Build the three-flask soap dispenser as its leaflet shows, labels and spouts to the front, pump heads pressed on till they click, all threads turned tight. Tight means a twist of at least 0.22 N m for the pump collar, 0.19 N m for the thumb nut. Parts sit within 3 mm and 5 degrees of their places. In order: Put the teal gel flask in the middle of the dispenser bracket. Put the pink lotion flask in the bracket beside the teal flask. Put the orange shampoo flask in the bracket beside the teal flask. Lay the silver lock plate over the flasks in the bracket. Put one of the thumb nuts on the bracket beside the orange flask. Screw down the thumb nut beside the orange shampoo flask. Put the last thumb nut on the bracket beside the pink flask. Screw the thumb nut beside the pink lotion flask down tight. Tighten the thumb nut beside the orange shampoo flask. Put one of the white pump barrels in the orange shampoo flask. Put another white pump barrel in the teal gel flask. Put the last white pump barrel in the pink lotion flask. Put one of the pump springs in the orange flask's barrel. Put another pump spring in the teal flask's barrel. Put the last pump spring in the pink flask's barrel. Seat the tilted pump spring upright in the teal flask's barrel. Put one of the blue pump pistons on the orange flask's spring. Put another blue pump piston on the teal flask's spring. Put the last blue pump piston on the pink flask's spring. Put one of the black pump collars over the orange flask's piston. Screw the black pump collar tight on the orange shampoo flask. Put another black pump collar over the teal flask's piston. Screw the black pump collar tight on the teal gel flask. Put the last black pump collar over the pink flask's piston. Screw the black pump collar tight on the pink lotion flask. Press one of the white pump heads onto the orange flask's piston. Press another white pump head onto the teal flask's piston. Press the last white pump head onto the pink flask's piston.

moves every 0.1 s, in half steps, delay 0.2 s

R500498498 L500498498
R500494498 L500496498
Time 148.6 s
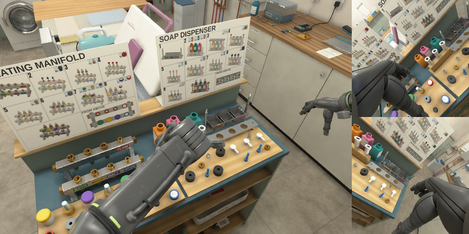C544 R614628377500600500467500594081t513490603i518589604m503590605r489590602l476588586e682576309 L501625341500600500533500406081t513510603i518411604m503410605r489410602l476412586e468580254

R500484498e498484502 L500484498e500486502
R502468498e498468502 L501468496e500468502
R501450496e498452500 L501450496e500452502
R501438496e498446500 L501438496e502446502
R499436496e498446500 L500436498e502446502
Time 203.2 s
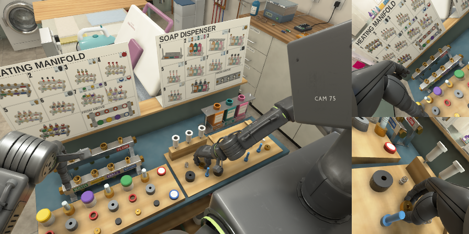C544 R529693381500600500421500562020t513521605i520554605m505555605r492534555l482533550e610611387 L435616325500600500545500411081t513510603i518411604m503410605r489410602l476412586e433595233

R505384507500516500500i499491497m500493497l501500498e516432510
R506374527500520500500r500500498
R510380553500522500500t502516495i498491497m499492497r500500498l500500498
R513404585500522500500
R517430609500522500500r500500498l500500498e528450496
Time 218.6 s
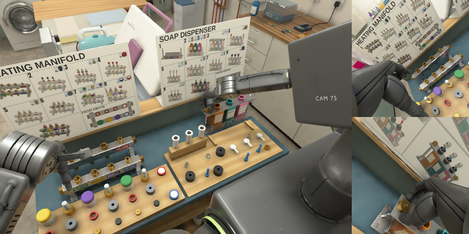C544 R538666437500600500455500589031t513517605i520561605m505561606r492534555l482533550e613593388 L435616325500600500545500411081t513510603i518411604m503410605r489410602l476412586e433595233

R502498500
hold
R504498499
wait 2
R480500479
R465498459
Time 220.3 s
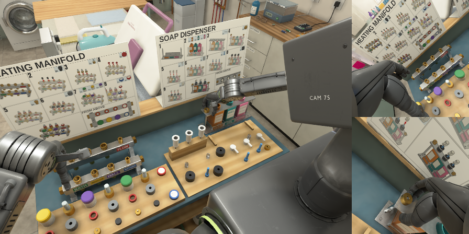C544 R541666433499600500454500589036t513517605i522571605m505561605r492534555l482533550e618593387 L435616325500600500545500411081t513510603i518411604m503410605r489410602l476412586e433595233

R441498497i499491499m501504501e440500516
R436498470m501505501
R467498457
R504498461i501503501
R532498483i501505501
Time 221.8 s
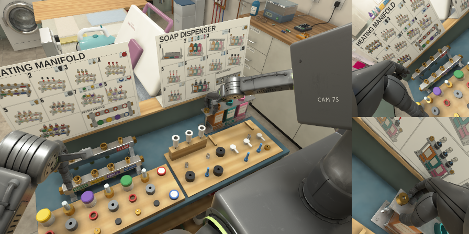C544 R538666436500600500455500589030t513517605i519560605m505559605r492534555l482533550e614593388 L436615325500600500545500411081t513510603i518411604m503410605r489410602l476412586e433595233

R504498461i501503500
R530498483i501504501
R537498504
R541500518
R546502521i500501500m498491498
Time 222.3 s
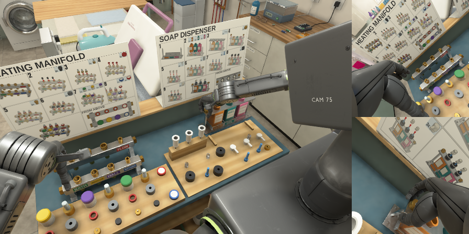C544 R535666430499600500454499589034t513517605i520560605m507568607r492534555l482533550e613593389 L435616325500600500545500411081t513510603i518411604m503410605r489410602l476412586e433596233

R548502519m497487497
R544502519m498485497
R514502522i496493500m499487497
R473500520i496488499m500498499e455498511
R443498497i498491499m500504501e438498516
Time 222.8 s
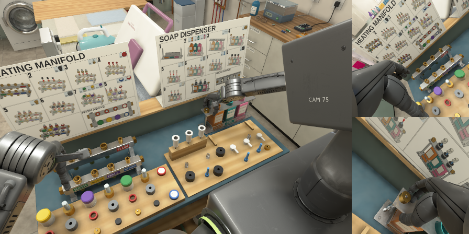C544 R543667434500600500455500589032t513517605i521567606m505557604r492534555l482533550e619593387 L435616325500600500545500410081t513510603i518411604m503410605r489410602l476412586e433596233

R439498471i499494499
R467498457i500499500
R504496461i501503501
R530498483
R539500504
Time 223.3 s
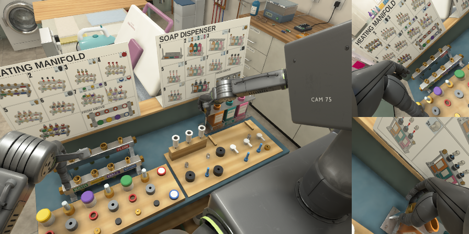C544 R533667431500600500455500589030t513517605i519558605m505561605r492534555l482533550e611593389 L435616325500600500545500411081t513510603i518411604m503410605r489410602l476412586e433596233

R541502518
R546502523m498492499
R552502524m496489498
R548502523i499500499m497485497
R516502524m498485497e486496504
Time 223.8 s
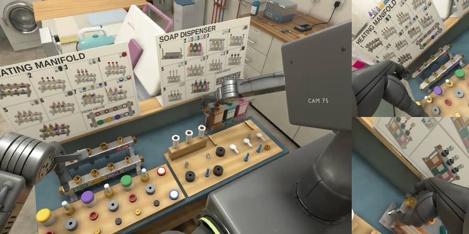C544 R539666432499600500453500589039t513517605i524567606m506570607r492534555l482533550e617593387 L434616325500600500545500411081t513510603i518411604m503410605r489410602l476412586e433595233

R477500522i496489498m499496499
R459496511i498492499m500503501
R465494499502494500500i499497500m501505501
R485496492500462498500i501501501
R499498494500430500500
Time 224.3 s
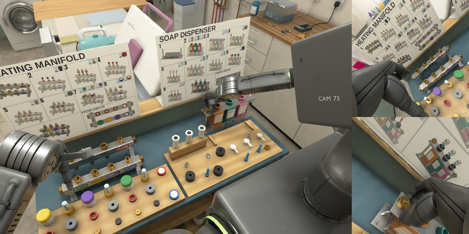C544 R538666436500600500455500589029t513517605i519559604m505559605r492534555l482533550e614592388 L436616325500600500545500410081t513510603i518411604m503410605r489410602l476412586e433595233

R506498499507438507500
R508496501515464516500i500501500e529504491
R506498499512488514500e519506495
hold
hold
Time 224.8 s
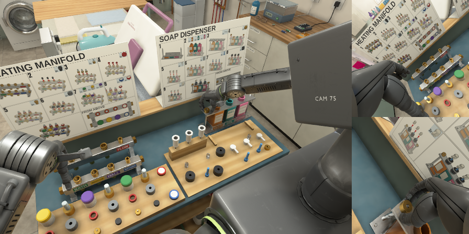C544 R537666436495600504428494569031t513517605i520561605m506561605r492534555l482533550e617592388 L435616325500600500545500411081t513510603i518411604m503410605r489410602l476412586e433595233

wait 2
R502500498
hold
Rt500505500i500495500m500496500
hold
R502498498502500500500t500505500i500495500m500496500
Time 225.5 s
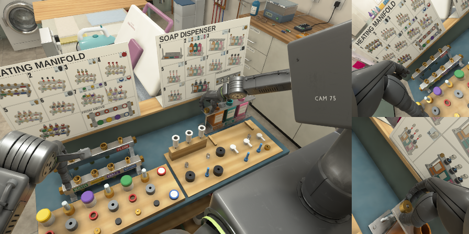C544 R537666436493600506427491568030t513518605i520561605m506561605r492534555l482533550e618592387 L435616325500600500545500411081t513510603i518411604m503410605r489410602l476412586e433595233

Rt500505500i500495500m500496500
Rt500502500i500495500m500496500
Rt500499500i500495500m500496501
R502500498i500500499m500495500
Rt501512497i499495498m499496498
R504500497500506500500t502523493i498490497m499493496r500500498l500500498
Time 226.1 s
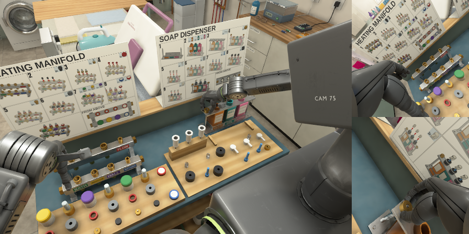C544 R537666436494600506427491568021t513520605i520554606m506554606r492534555l482533550e618592387 L435616325500600500545500411081t513510603i518411604m503410605r489410602l476412586e433595233

R504500497500514500500t503527490i498488496m499491495l501500498
R502498498500524500500t502520493i499490497m500492496r500500498
R502498500500528500500i499489497r500500498l501500498
R502498500500528500500r500500498
R502498500500528500500t504519494r500500498l500500498
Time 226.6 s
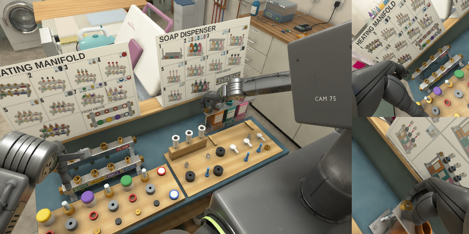C544 R537666435494600507434491575017t511524604i521553605m505554605r492534553l483533548e618594387 L435616325500600500545500411081t513510603i518411604m503410605r489410602l476412586e433595233

R502498498500528500500
R502498500500530500500t507522492i497489496m499489496r500500498l500500498
R502498500500526502500t508525491i497488496m499488495r500500498
R504498499500520502500t509527489i497487495m499487494r500500498l500501498
R504498499502514500500i497487495r500501498
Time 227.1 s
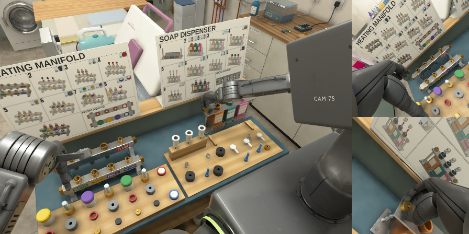C544 R537666435496600507452492587017t509524604i521552605m505555605r492534550l482533545e617596388 L435616325500600500545500411081t513510603i518411604m503410605r489410602l476412586e433595233

R504498499502510500500t510527489
R504498499500510500500t511527489l500501499
R504498499500510500500
R504498499500514500500m499486494r499501499
R504498499500520500500e481496505
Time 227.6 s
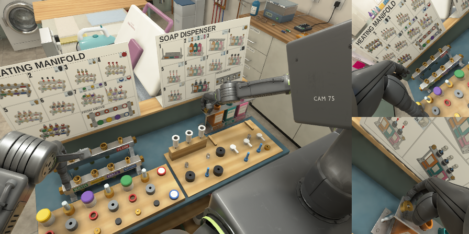C544 R537666435496600508460491591016t509524604i521552605m505555605r492535548l482534543e616597388 L435616325500600500545500411081t513510603i518411604m503410605r489410602l476412586e433595233

R504498499500522500500
R502498500500520500500t512527489i496486495m500487494
R502498498500514500500
R502498498500512500500
R502498498500510500500t513527488i497484493
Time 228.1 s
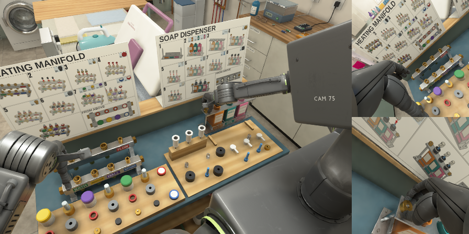C544 R537666435497600509473491596016t509524604i521553605m505553605r491536547l482535543e613597388 L435616325500600500545500411081t513510603i518411604m503410605r489410602l476412586e433595233

R502498498500510500500
R500498498500514500500
R500498498500520500500
R502498498500520500500t513528488i497485494
R502498498500498500500
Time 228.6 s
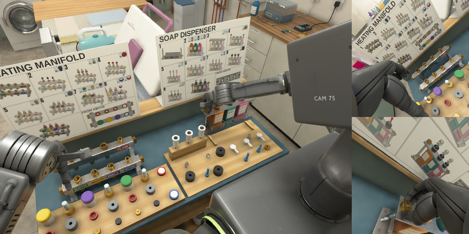C544 R537666435498600509481491598016t512524604i520553605m505554605r491536547l482535543e612597389 L435616325500600500545500411081t513510603i518411604m503410605r489410602l476412586e433595233

hold
hold
Rt508527489
hold
Rt506523491i497487495m499489495
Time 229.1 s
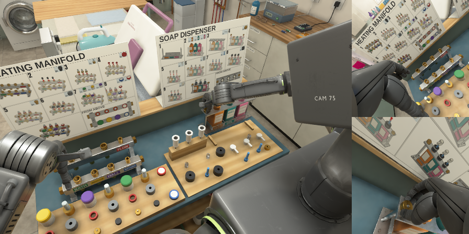C544 R537666435498600508481492598016t515524604i520553605m505554605r491536547l482535543e611598389 L435616325500600500545500411081t513510603i518411604m503410605r489410602l476412586e433595233

Rt503510497i499495498m500495498
Rt500499500i500501500m501500500
Rm501501500
Rt501498500i500502500m500501500
Rt501498500i500502500m500502500
Rt501496500i500504500m500504500
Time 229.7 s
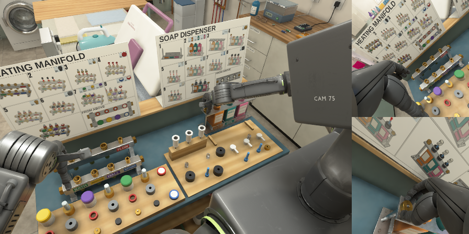C544 R537666435498600508481491598020t514522604i521555605m506556605r491536547l482535543e611598389 L435616325500600500545500411081t513510603i518411604m503410605r489410602l476412586e433595233

Rt500491500i500510500m500511500r500498502l501498502
Rt499490500i499511500m500511500r500498505l500498505
Rm500507500r500499504l500499503
Rt499497500l500500502
Rt499499500r500500502l501500501
hold
